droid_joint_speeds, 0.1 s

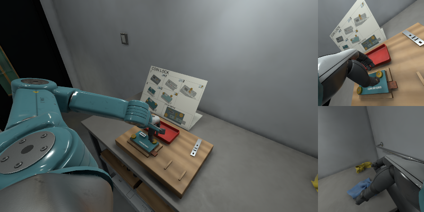R joints -3 26 29 140 61 -70 52, 425 -269 226, 36 77 -53, 92 -38 6, 96, tips 15 -12 123, 21 106 124, 4 106 125. L joints 104 101 -116 138 -143 72 -94, 359 444 117, -1 0 -100, -80 -60 0, 33, tips 15 -23 124, 24 -71 125, 6 -71 125. Torso joints 295. Base. Head 55 34. Camera 124 72 569, 48 68 -55, 82 -58 0

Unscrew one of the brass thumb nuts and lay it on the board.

[-0.01, 0.00, 0.01, 0.01, 0.01, 0.00, 0.00, 0.00, 0.000, 0.000, 0.000, 0.000, 0.000, 0.000, 0.000, 0.000, 0.000, -0.04, -0.02, -0.04, 0.00, -0.07, -0.03, 0.07, 0.66, 0.000, 0.000, 0.000, 0.000, 0.000, 0.000, 0.000, 0.000, 0.000, 0.000, 0.000, 0.000, 0.00, 0.00, 0.00]
